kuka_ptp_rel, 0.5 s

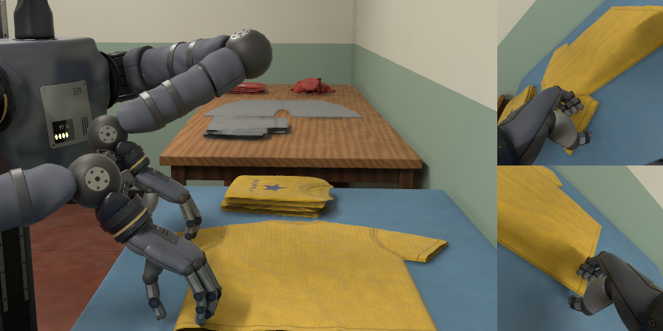R joints 45 62 -52 122 54 -63 30, 499 -222 24, 3 1 -100, 91 42 3, 42, tips 15 19 124, 21 75 125, 4 75 125, -12 76 122, -27 78 110. L joints 102 0 -114 134 68 -101 160, 322 23 23, 3 1 -100, -91 -42 -3, 41, tips 15 -19 124, 21 -76 125, 4 -75 125, -12 -76 122, -28 -78 109. Torso joints 551. Base. Camera 962 -949 438, -43 87 -23, 90 44 0

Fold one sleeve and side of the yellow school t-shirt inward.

R: PTP_REL {A1 -1.65, A2 0.04, A3 -0.39, A4 -0.13, A5 -2.04, A6 2.25, A7 0.51}
R: GRIP(41.6)
L: PTP_REL {A1 -1.94, A2 -0.47, A3 -1.18, A4 -0.52, A5 -2.04, A6 -1.27, A7 0.52}
L: GRIP(41.9)
